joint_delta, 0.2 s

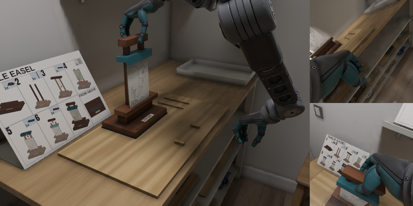R joints 26 17 -82 119 -8 -86 88, 306 107 344, 1 27 -96, 100 5 2, 46, tips 15 17 124, 20 78 125, 4 77 125, -13 76 122. L joints -28 15 -85 57 -84 -57 119, -125 31 15, 1 0 -100, -92 40 -1, 20, tips 15 -29 124, 21 -64 125, 4 -65 125, -13 -64 121. Torso joints 758. Base. Camera -228 899 531, 44 -79 -42, -87 -49 1

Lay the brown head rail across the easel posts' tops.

R501499502504502496498501t500499500i501500500m500501500r500502500 L500500500500500500500501t500500500i500500500m500500500r500499500 B500500500
